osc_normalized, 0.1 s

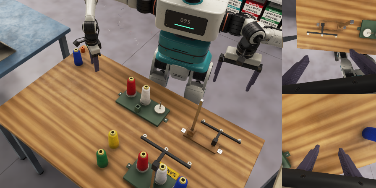R 300 -440 98, 0 0 -100, -69 -72 0, 60. L 380 280 338, 0 0 -100, 0 -100 0, 128. Base. Camera 1229 175 1144, -61 -21 -76, -37 93 3

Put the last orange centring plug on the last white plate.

[-0.005, -0.002, 0.000, -0.001, 0.000, -0.007, 0.07, 0.002, -0.004, 0.000, 0.000, 0.000, 0.000, -1.00, 0.007, 0.000, -0.080]
